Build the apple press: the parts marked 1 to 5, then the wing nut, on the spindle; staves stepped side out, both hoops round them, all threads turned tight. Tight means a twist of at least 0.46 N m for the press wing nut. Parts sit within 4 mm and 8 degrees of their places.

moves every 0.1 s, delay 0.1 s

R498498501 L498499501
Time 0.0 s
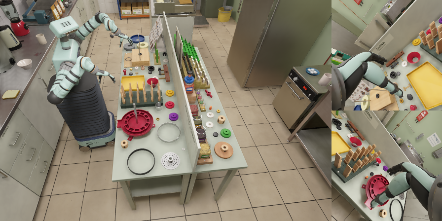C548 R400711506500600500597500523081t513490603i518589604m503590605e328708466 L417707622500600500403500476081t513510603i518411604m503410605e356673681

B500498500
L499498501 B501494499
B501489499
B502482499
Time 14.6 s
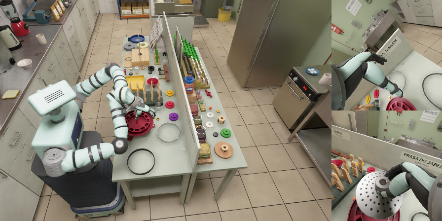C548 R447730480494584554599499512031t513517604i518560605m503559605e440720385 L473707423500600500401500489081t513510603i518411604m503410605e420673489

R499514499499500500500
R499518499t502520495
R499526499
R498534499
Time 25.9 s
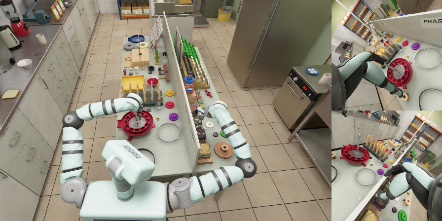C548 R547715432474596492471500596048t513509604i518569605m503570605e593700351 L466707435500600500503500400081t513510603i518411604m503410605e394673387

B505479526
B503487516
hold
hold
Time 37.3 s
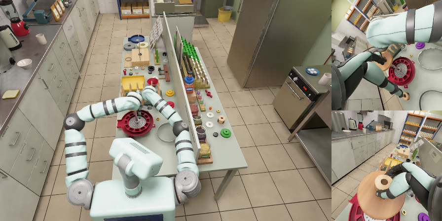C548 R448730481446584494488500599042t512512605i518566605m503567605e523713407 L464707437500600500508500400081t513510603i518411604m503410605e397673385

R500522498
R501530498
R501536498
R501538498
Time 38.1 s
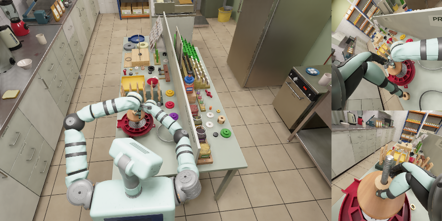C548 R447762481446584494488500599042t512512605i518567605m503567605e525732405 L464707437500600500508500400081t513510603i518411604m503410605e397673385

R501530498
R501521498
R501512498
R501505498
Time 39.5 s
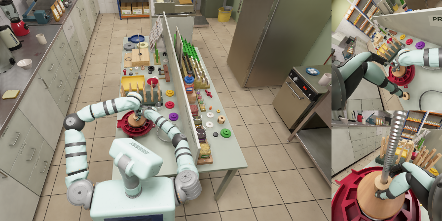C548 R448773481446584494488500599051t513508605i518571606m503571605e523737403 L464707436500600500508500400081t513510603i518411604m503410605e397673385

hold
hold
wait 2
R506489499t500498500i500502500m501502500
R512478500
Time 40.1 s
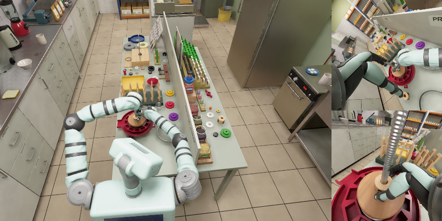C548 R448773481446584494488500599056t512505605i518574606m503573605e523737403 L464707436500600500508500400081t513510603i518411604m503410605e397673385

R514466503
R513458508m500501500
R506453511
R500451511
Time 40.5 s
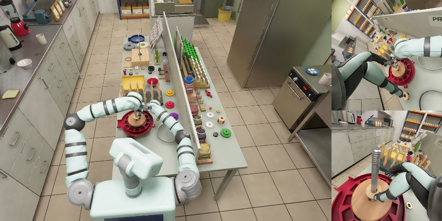C548 R453755485445584494488500599060t512503605i518576606m504575605e526728406 L465707436500600500508500400081t513510603i518411604m503410605e397673385

R495450506e483465504
R494449500
R497450492
R500455486
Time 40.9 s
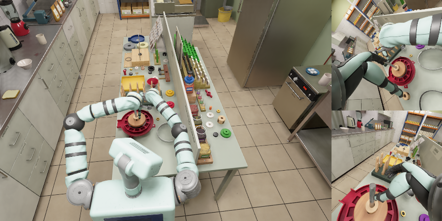C548 R451734486446584494488500599060t512503605i518576606m504575605e522715407 L464707436500600500508500400081t513510603i518411604m503410605e397673385

R502465485
R503476487
R502488492
hold
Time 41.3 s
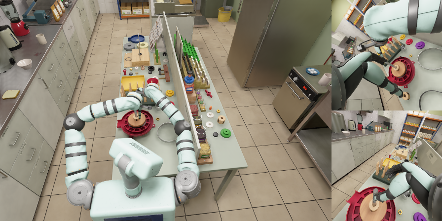C548 R452723481446584494488499599060t512503605i518576606m504575605e526711407 L464707436500600500508500400081t513510603i518411604m503410605e397673385

hold
hold
B500499500
B500492503
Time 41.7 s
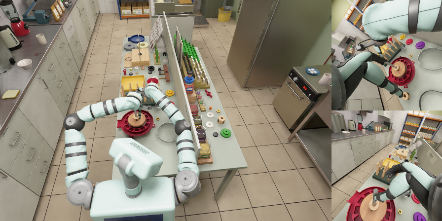C548 R452723481446584494488500599060t512503605i518576606m504575605e526711407 L464707437500600500508500400081t513510603i518411604m503410605e397673385

B500480507
B499466512
B499454516
B499446519
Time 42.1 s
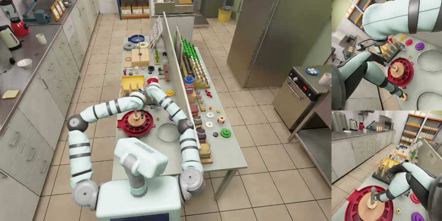C548 R459723481446584492485500599060t512503605i518576606m504575605e537711410 L472707437501600500512500401081t513510603i518411604m503410605e409673384

B499442520
B500441520
B500445519
B499453517
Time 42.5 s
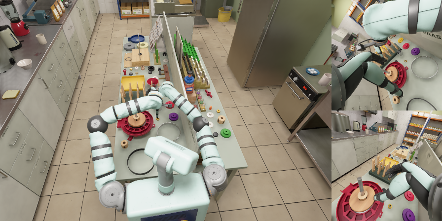C548 R476723483446583489479500598060t512503605i518576606m504575605e555711416 L492707439500600500518500402081t513510603i518411604m503410605e429673382

B499464513
R496497496501500499500 B500476508
hold
hold
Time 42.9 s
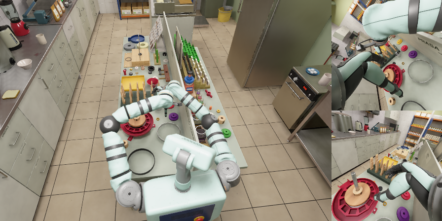C548 R483723484447584488476499597060t512503605i518576606m504575605e563710419 L500707441499600500520500402081t513510603i518411604m503410605e437673381

hold
hold
hold
hold
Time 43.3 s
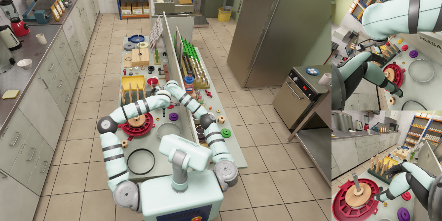C548 R480723483447584488476499597060t512503605i518576606m504575605e563710419 L498707440500600500520500402081t513510603i518411604m503410605e438673381

R503499499
hold
hold
hold
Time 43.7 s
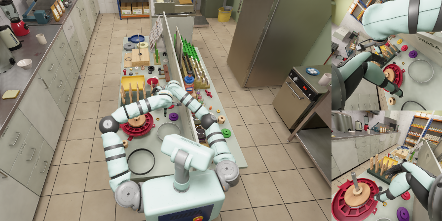C548 R481723484447584488476499597060t512503605i518576606m504575605e563711419 L499707440500600500520500402081t513510603i518411604m503410605e438673382

R512497499500501500500t500496500i500504500m500504500
R526496500500502500500t500494500i500506500m500506500
R538496501500503500500
R546495502500504500500
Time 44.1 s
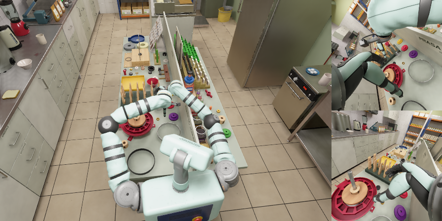C548 R491723484447584489479499598070t512498605i518581606m504580605e572712420 L498707440500600500520500402081t513510603i518411604m503410605e438673381

R550494502500505501500
R550494502500506501500
R550496502499506500500
R550497502499506500500
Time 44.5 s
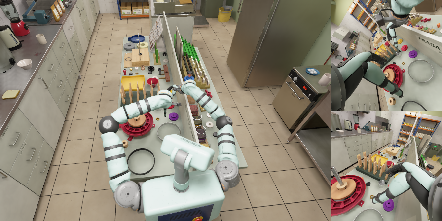C548 R513721487445583494488499599072t512497605i518581606m504581605e590714418 L499707440500600500520500402081t513510603i518411604m503410605e438673381

R550499502500507500500
R550501501500507500500
R550504500499507500500
R549507500500507500500
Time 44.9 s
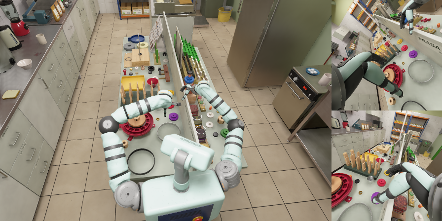C548 R535722488444583500499499600072t512497605i518581606m504581605e606716413 L499707440500600500520500402081t513510603i518411604m503410605e438673382

R548511500500507500500
R547514499500508500500
R546518499500508500500
R544521499499508500500
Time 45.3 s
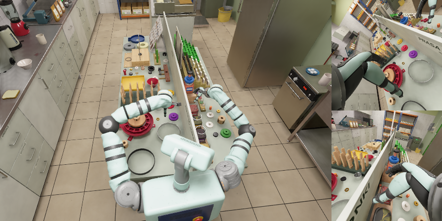C548 R557729489444583507510499599072t512497605i518581606m504581605e619719405 L499707440500600500520500402081t513510603i518411604m503410605e438673382

R542523498499508500500
R542525498500508500500
R541527499500508500500
R540528499500508500500
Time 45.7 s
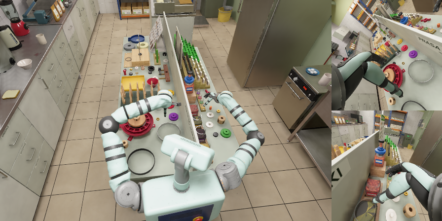C548 R574739490445583512521500598072t512497605i518581606m504581605e627721399 L499707440500600500520500402081t513510603i518411604m503410605e438673382

R539529499500507500500
R539530499500507500500
R538531499500508500500
R537531499500508500500e507507489
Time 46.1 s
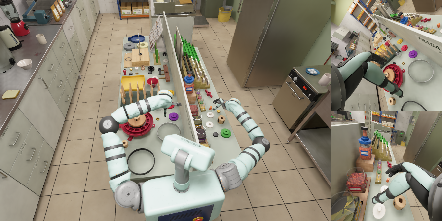C548 R594755490446582519533500594072t512497605i518581606m504581605e634726390 L499707440500600500520500402081t513510603i518411604m503410605e438673382

R537531499500507500500
R536532499500506500500
R535533500500506499500
R534534500500506499500
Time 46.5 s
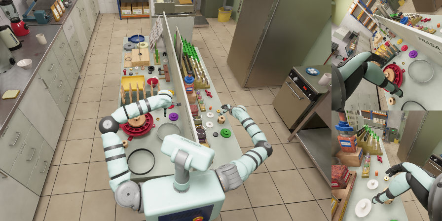C548 R610770491448582524542500591072t512497605i518581606m504581605e636731386 L499707440500600500520500402081t513510603i518411604m503410605e437673382

R531534501501506500500
R525532502501505500500
R514525502500503500500
R505517502500502499500
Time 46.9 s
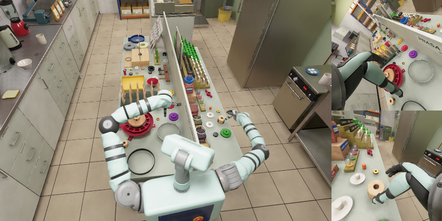C548 R621784493449582527548500588072t512497605i518581606m504581605e634738386 L499707441500600500520500402081t513510603i518411604m503410605e437673382

R500508501
hold
hold
hold
hold
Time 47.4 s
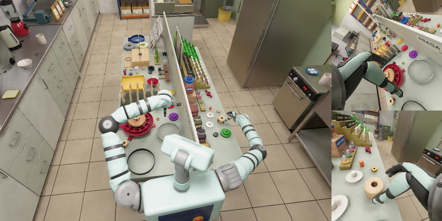C548 R621787493450582528549500587072t512497605i518581606m504581605e633739387 L499707440500600500520500402081t513510603i518411604m503410605e437673382

hold
hold
R498497499
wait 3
R495504501
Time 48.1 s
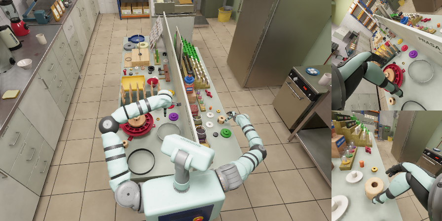C548 R621787493450582528549500587072t512497605i518581606m504581605e632739387 L499707440500600500520500402081t513510603i518411604m503410605e437673382

R491511504t500501500i500498500m500497500
R489515505t500504500i500496500m500495500
R488516505
R489513504i500496500m500495500
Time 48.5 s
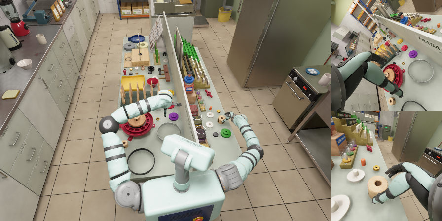C548 R618793496450582528549500587067t513499605i518579606m504578605e628743390 L499707441500600500520500402081t513510603i518411604m503410605e437673382

R492510503t500503500i500496500m500495500
R495505501t500503500i500496500m500495500
R497500499t500503500i500496500m500495500
Rt500503500i500496500m500495500
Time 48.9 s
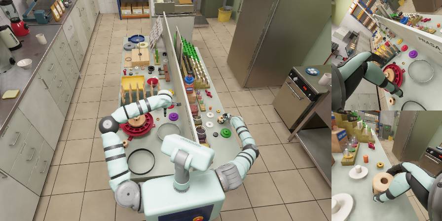C548 R615797497450582528549500587058t513503605i518574606m504573605e625745392 L499707441500600500520500402081t513510603i518411604m503410605e438673382

Rt500503500i500496500m500499500
Rt500498500i500496500m500501500
Rt500499500i500501500m500499500
Rt500508500i499496499m500496499
Rt501518499i499491499m500493499
R499495498t501524498i499486498m500492498
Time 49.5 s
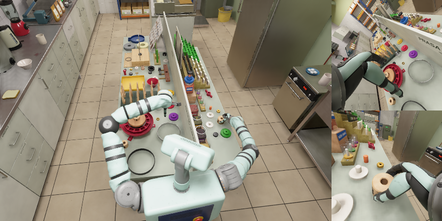C548 R615797497450582528549500587054t513504605i518570605m504570605e625745392 L499707441500600500520500402081t513510603i518411604m503410605e438673382

R498485497t501522498i500487499m500492499
R496472496t501522497i500485498m500490498
R491459493500501500500
R486451489
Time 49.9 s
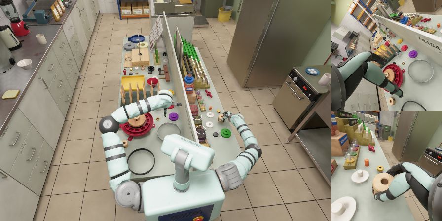C548 R613787496451582528549500587052t512505604i518569605m503570605e630740389 L499707441500600500520500402081t513510603i518411604m503410605e437673381

R480450485
R474452483500501501500
R470454481
R469456479
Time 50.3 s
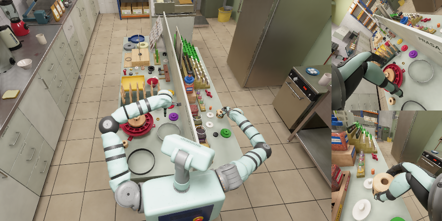C548 R603767489451582529551500586052t512505604i518569605m503570605e637730385 L499707440500600500520500402081t513510603i518411604m503410605e437673381

R469456478500501500500
R469456479
R469455479
R470455479499500501500
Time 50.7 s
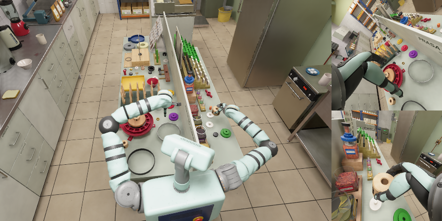C548 R591748480452582530552499585052t512505604i518569605m503570605e639720383 L499707440500600500520500402081t513510603i518411604m503410605e438673382

R471455479499501500500
R471454479500501500500
R471454479
R472454479
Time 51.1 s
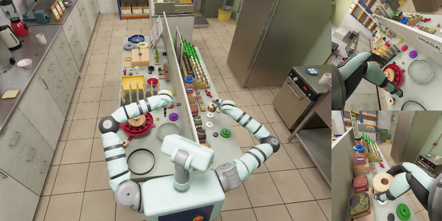C548 R579730471452582531554499584052t512505604i518569605m503570605e638712386 L499707441500600500520500402081t513510603i518411604m503410605e438673382

R472455479499501500500
R473458479
R479466483500500500500
R485475488
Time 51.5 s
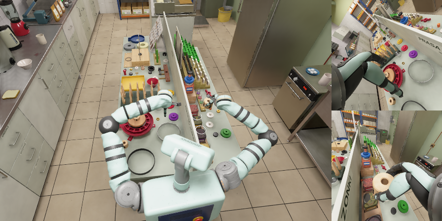C548 R568713463453582532555500584052t512505604i518569605m503570605e634705391 L499707440500600500520500402081t513510603i518411604m503410605e438673382

R492487493
R497495497
hold
hold
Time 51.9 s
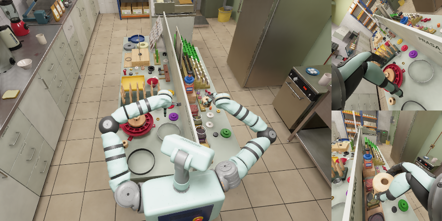C548 R566710462452582531555500584052t512505604i518569605m503570605e633704392 L499707441500600500520500402081t513510603i518411604m503410605e438673382

hold
B499503497
B498509493
B497515488
B495521483
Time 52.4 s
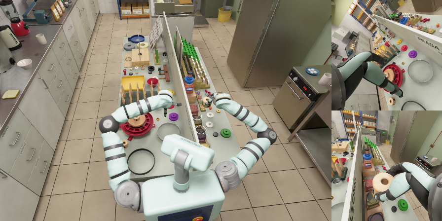C548 R567710461452582532555500583052t512505604i518569605m503570605e632704390 L499707440500600500519500402081t513510603i518411604m503410605e437673382

B494527478
B493533473
B492539468
B490544464
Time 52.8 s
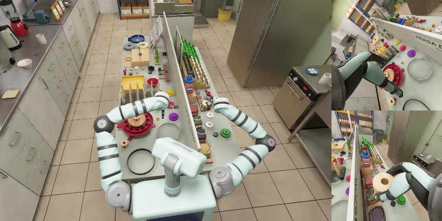C548 R565710453455582535561500579052t512505604i518569605m503570605e626704378 L496707436500600500513500401081t513510603i518411604m503410605e430673382

B490548460
B489552457
B488557454
B488561451
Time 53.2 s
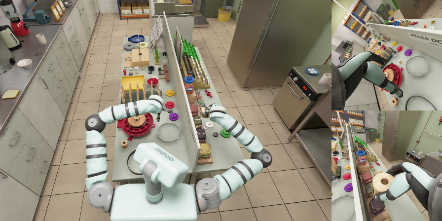C548 R561710436460582541571500570052t512505604i518569605m503570605e608704351 L490707430500600500499500400081t513510603i518411604m503410605e416673385

B488564448
B487566446
B487568445
B487570443
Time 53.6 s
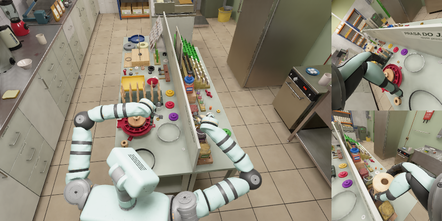C548 R552710418467582547581500558052t512505604i518569605m503570605e585704326 L482707423500600500483500401081t513510603i518411604m503410605e401673391

B487570442
B486571442
B486571443
B487570444
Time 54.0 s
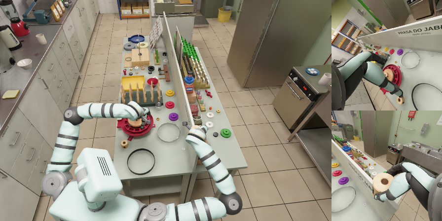C548 R542710402475582551590500545052t512505604i518569605m503570605e564704308 L473707418500600500468500405081t513510603i518411604m503410605e390673398

B487568445
Rt500523498m501491499 B487566446
B488564448
B488561450
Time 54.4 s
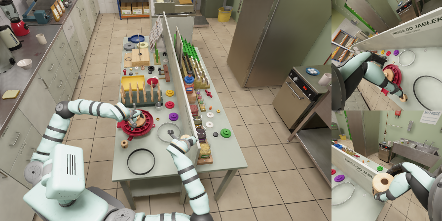C548 R526710385485582555596500527052t512505604i518569605m503570605e526704287 L461707413500600500450500413081t513510603i518411604m503410605e375673411

B489557453
B489554456
B490549460
B491544464
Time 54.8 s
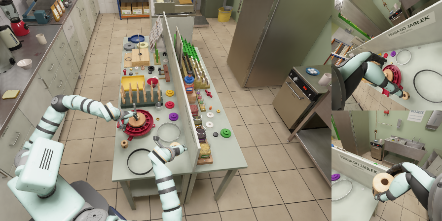C548 R512710374493582557599500513052t511505604i518569605m504570605e499704277 L452707412500600500439500421081t513510603i518411604m503410605e367673421

B492539468
Rt503523498 B492534472
B493528477
B495522482
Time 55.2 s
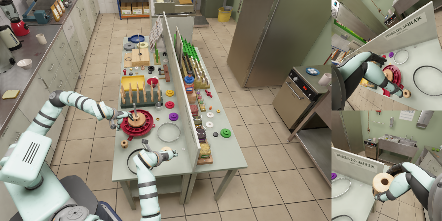C548 R502710368498582557600500503052t511505604i518569605m504570605e481704273 L446707411500600500431500427081t513510603i518411604m503410605e362673428

B497516487
B498510491
hold
B501504498
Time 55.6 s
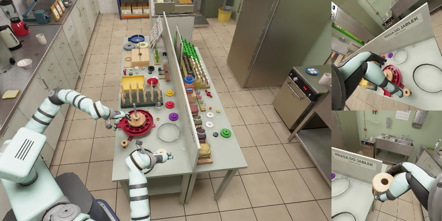C548 R498710366500582557600500500052t512505604i518569605m504570605e476704272 L443707411500600500429500430081t513510603i518411604m503410605e361673430

B503508496
B505514493
B507520490
B509526486
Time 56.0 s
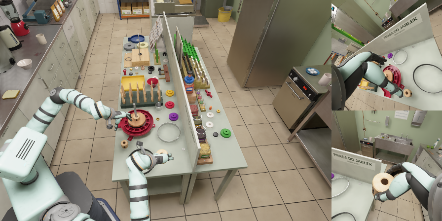C548 R498710367501582557600500498052t512505604i518569605m504570605e472704275 L444707413500600500428500431081t513510603i518411604m503410605e360673436

B511531483
B513536481
B515540478
B516545476
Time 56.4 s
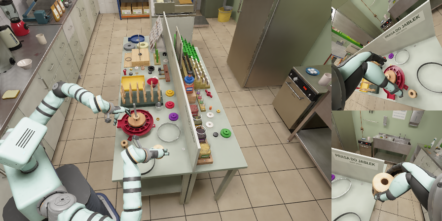C548 R493710374504582557600500493052t512505604i518569605m504570605e462704283 L441707422500600500424500435081t513510603i518411604m503410605e360673450

B518549473
B520553471
B521557470
B522560468
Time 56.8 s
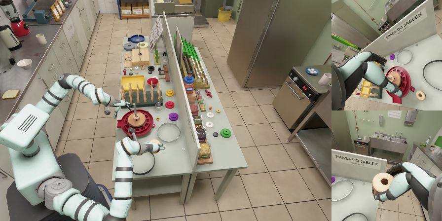C548 R487710383509582556599500484052t512505604i518569605m504570605e448704296 L440706436500600500419500442081t513510603i518411604m503410605e361673471

B523562466
B524564465
B525565464
B526567464
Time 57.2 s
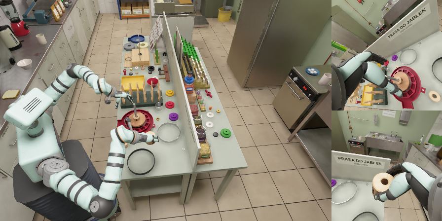C548 R482710394514582555597500475052t512505604i518569605m504570605e437704309 L439707451500600500414500449081t513510603i518411604m503410605e364673490

B526568464
Rt503523498 B526568463
B526567463
B525567464
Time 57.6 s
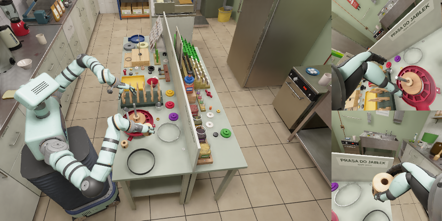C548 R477710408520582553594500465052t512505604i518569605m504570605e422704329 L441707470500600500409500459081t513510603i518411604m503410605e371673517

B524566465
B524564465
B524561466
B522558468
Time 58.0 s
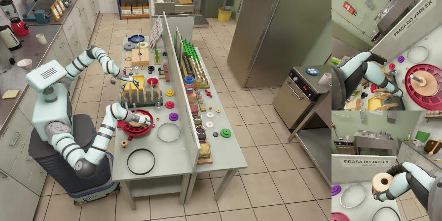C548 R473710424527582550588500453052t514505604i518569605m504570605e408704354 L445706490500600500404500471081t513510603i518411604m503410605e382673547

B520556470
B519552472
B518548474
B517544476
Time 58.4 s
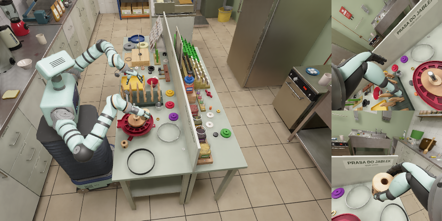C548 R471710437531582548584500446052t514505604i518569605m504570605e400704372 L450707504500600500402500480081t513510603i518411604m503410605e392673567

B515540479
B512535481
B510529484
Rt500523498m500491498 B509524487
